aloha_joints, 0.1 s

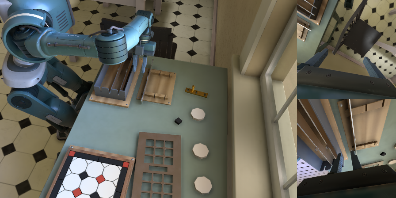R joints 107 32 -112 104 -80 94 -3, 419 -180 901, -11 -32 -94, 95 -33 0, 26. L joints 117 34 -102 79 -69 98 -136, 515 195 1063, 0 0 -100, 0 100 0, 110. Torso joints 328. Base. Camera 318 -991 1658, 12 64 -76, 99 -13 4
[2.047, 0.600, -1.774, 1.385, -1.202, 1.713, -2.369, 1.00, 1.860, 0.550, -1.951, 1.807, -1.394, 1.642, -0.054, 0.24, 0.328, 0.000, 0.000, 0.000]

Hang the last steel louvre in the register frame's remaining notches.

[2.047, 0.600, -1.774, 1.385, -1.201, 1.713, -2.369, 1.00, 1.830, 0.537, -1.962, 1.694, -1.430, 1.634, -0.148, 0.24, 0.328, 0.000, 0.000, 0.000]
